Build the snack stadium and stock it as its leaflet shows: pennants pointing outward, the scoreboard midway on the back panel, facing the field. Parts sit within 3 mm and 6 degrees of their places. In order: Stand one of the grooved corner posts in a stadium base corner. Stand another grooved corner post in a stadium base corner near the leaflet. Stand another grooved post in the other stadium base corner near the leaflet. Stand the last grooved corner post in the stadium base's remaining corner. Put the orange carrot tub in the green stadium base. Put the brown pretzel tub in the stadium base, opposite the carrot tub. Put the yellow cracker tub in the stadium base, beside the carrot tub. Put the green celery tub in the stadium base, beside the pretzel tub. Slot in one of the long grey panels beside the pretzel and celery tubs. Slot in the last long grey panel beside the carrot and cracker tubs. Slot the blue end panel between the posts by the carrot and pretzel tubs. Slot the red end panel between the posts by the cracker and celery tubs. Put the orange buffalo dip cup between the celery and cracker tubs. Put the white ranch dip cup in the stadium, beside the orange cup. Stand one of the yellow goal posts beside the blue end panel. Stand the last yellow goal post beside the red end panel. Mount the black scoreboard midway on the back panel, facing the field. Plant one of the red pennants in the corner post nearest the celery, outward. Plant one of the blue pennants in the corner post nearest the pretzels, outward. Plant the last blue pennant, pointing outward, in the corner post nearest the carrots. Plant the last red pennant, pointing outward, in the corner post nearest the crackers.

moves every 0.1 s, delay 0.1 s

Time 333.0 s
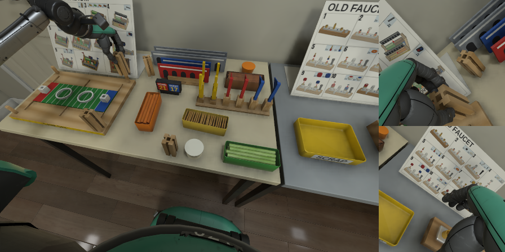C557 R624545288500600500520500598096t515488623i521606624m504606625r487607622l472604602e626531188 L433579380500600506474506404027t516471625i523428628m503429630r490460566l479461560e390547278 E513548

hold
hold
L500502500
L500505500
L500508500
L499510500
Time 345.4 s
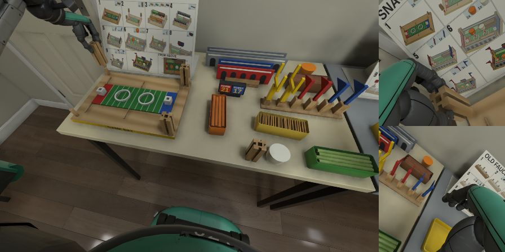C557 R624545288500600500520500598096t515488623i521606624m504606625r487607622l472604602e625531188 L408577394500600505482505402027t514473624i522432628m503431629r490460566l479461560e397549286 E513548

L499507499
L500507499
hold
hold
hold
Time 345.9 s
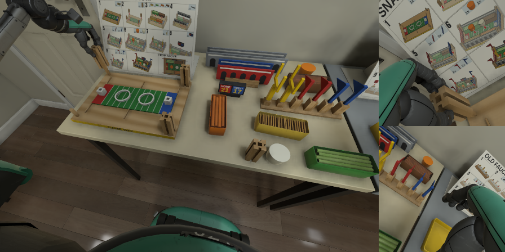C557 R624545288500600500520500598096t515488623i521606624m504606625r487607622l472604602e626531188 L407580394499600509483509402027t514473624i522432628m503431629r490460566l479461560e395549284 E513548

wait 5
L500502500
L500505500
L500508499500499500500
L500509499
L500513500
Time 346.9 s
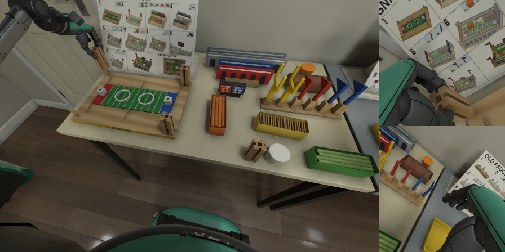C557 R624545288500600500520500598096t515488623i521606624m504606625r487607622l472604602e625531188 L407582394499600509483509402027t514473624i522432628m503431629r490460566l479461560e395550283 E513548

L499517500
L500519500
L500517500
L500511499
hold
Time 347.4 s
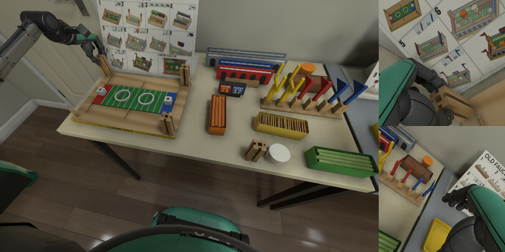C557 R624545288500600500520500598096t515488623i521606624m504606625r487607622l472604602e626531188 L407591394499600509483509402026t514473624i522432628m503431629r490460566l479461560e395553283 E513548

Lt499498500
Lt499496500
Lt500495500
Lt500491500
L500501499t500496499i500503499m500503499
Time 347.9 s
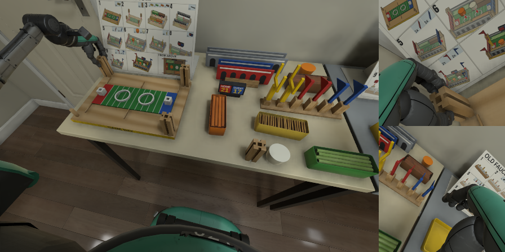C557 R624545288500600500520500598096t515488623i521606624m504606625r487607622l472604602e625531188 L407591394499600509483509402027t514474626i522432628m503431629r490460566l479461560e395553283 E513548

L500502499t500500499i500499500m500499500
Lt500502499
Lt500502500i500499500m500499500
L499499500t500503500i499498500m500498500
L500497500t500503500i499497499m500497499
L500490500t501508500i499492498m501493498
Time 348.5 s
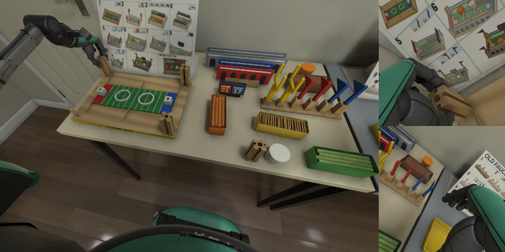C557 R624545288500600500520500598096t515488623i521606624m504606625r487607622l472604602e625531188 L407591394499600509483509402033t513476625i522429628m503428629r490460566l479461560e395553282 E513548

L500480500t501512500i501490498m502491497
L502468499500501500500t501511500i502491499m503492498
L507459496500502500500t501506499i502496499m502496498
L518464488500506500500t501500500m502499499
L532480477499511501500
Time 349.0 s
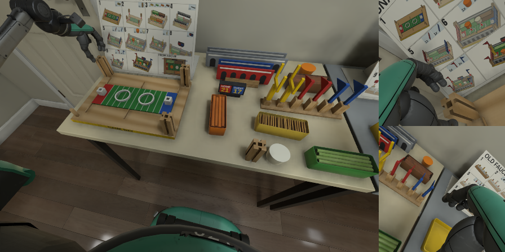C557 R624545288500600500520500598096t515488623i521606624m504606625r487607622l472604602e626531188 L409580393499600509482509402055t515488625i523419626m505419626r490460566l479461560e395550283 E513548

L543495469499515501500i500501500
L547500466499516500500
L547501466498516500500e489494487
L548502466498516500500
L548502466498516499500
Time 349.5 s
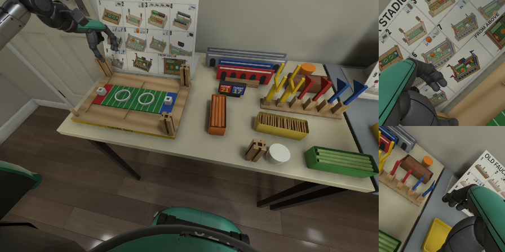C557 R624544288500600500520500598096t515488623i521606624m504606625r487607622l472604602e626531188 L431575377499600508457507410052t515487625i523420625m506419625r490460566l479461560e388546276 E513548

L549502465498516499500
L548501465498516500500
L548502465498516500500
L548502466499516500500
L548502466499516500500
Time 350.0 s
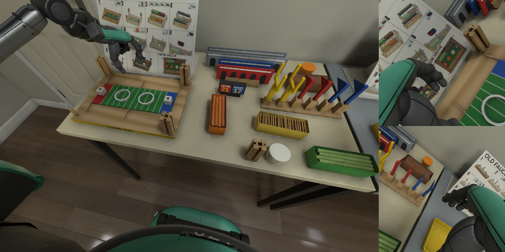C557 R624544288500600500520500598096t515488623i521606624m504606625r487607622l472604602e626531188 L456576359500600506434505425052t515487625i523420625m506419625r490460566l479461560e388548275 E513548

L548501466498517500500
L548501467498517499500
L548501466499516500500
L548502466499515500500
L548501466499516500500
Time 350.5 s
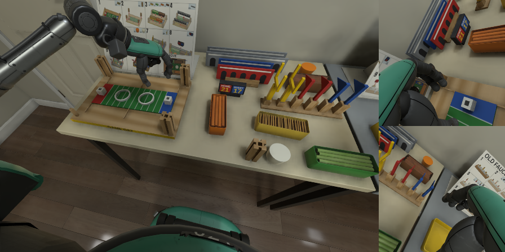C557 R624544288500600500520500598096t515488623i521606624m504606625r487607622l472604602e626531188 L478577344501600504417503445052t515487625i523420625m506419625r490460566l479461560e393553280 E513548

L547501466498516500500
L547501466498516500500e526511520
L548501466499516500500
L548501466499516500500
L548501466499516500500
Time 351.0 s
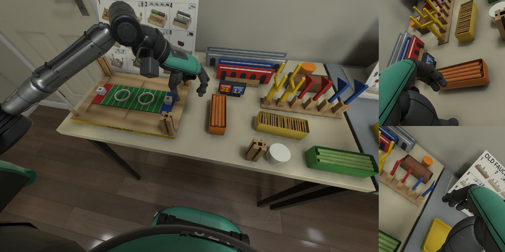C557 R624544288500600500520500598096t515488623i521606624m504606625r487607622l472604602e626531188 L505578325501600502404501473052t515487625i523420625m506419625r490460566l479461560e410561292 E513548

L547501466499516500500
L547501466499515500500
L547501466499515500500
L548501466499516500500
L547502466499516500500
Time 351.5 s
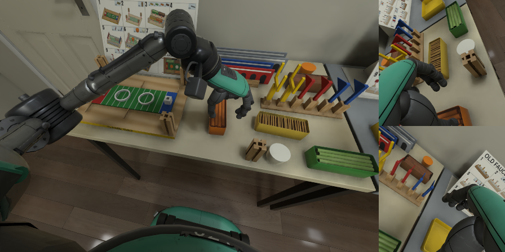C557 R624544288500600500520500598096t515488623i521606624m504606625r487607622l472604602e626531188 L529579307499600500400499500052t515487625i523420625m506419625r490460566l479461560e432565300 E513548

L547503466499515500500
L538507472499513499500
L524515482499508499500
L510517493500503499500
L502510498
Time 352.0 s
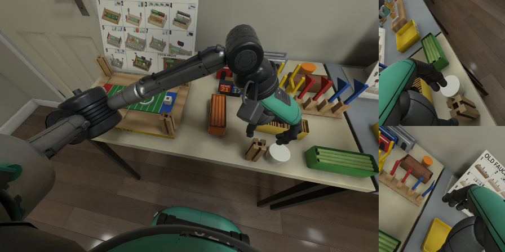C557 R624544288500600500520500598096t515488623i521606624m504606625r487607622l472604602e625531188 L547584294499600498402499522052t515487625i523420625m506419625r490460566l479461560e447567301 E513548

hold
L499500500500500500500
hold
L500502501
L499506504
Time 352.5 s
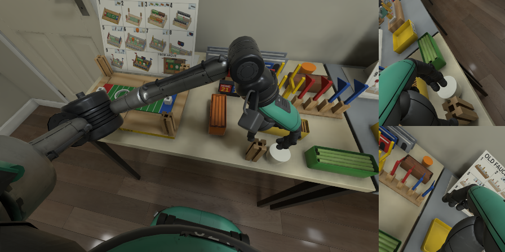C557 R624544288500600500520500598096t515488623i521606624m504606625r487607622l472604602e625531188 L548585294499600499402499522052t515487625i523420625m506419625r490460566l479461560e447568301 E513548

L498511504501500500500
L498516503
L499519501
L499521500
L500516500
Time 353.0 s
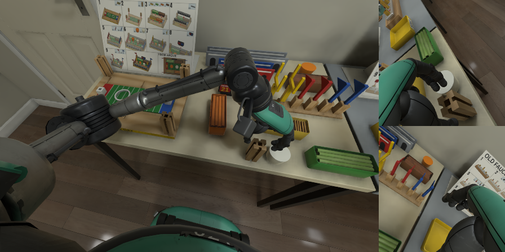C557 R624544288500600500520500598096t515488623i521606624m504606625r487607622l472604602e625531188 L547592296499600499402499522052t515487625i523420625m506419625r490460566l479461560e446570299 E513548

L500509500
L500502500
hold
hold
Lt501487500i499504501m497505501
Li500504501m497504501
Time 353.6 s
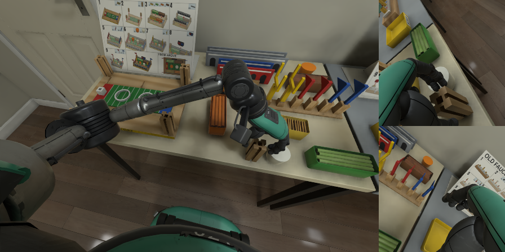C557 R624544288500600500520500598096t515488623i521606624m504606625r487607622l472604602e625531188 L547596296499600500402499522052t515486625i523420625m506419625r490460566l479461560e445572298 E513548

Lt501487500
Li500504501m499504501
hold
Li500504501m500504501
Li500504501m500504501
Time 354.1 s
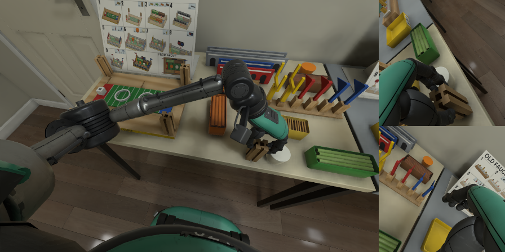C557 R624544288500600500520500598096t515488623i521606624m504606625r487607622l472604602e625531188 L547596296499600500402499522031t516472625i523426627m503426627r490460566l479461560e445572298 E513548

Lm500504501
Lt500498499i499504500m500504500
Lt500499499i499505500m500505500
Li499505500
Li499506499m500504500
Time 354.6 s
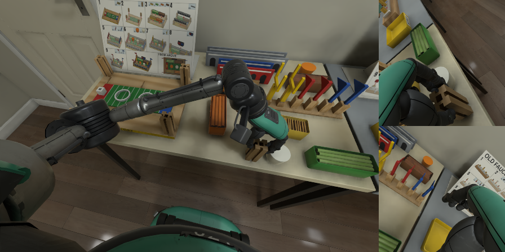C557 R624544288500600500520500598096t515488623i521606624m504606625r487607622l472604602e625531188 L547596296499600500402499522029t516474625i522430628m503430628r490460566l479461560e445572298 E513548

L500497500t499495499i499506499m500505500
L500487500t500492498
L500475500t500488498
L500466500
L500461500
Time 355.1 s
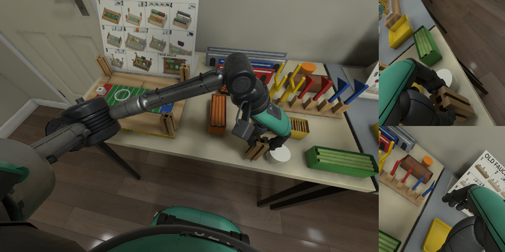C557 R624544288500600500520500598096t515488623i521606624m504606625r487607622l472604602e625531188 L547590296499600500402499522027t516474625i522432628m503432629r490460566l479461560e446569300 E513548

L500459500t499497499
L500459501t499495499
L500460501t499493499
L499460501t499489498e509478509
L495459502t500486497
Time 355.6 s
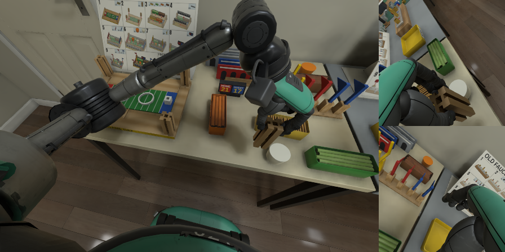C557 R624544288500600500520500598096t515488623i521606624m504606625r487607622l472604602e625530188 L547569296499600500402499522027t515475625i521432628m503432629r490460566l479461560e451559305 E513548

L489461503t500484496
L474471507
L459484511
L448496515
L444503515
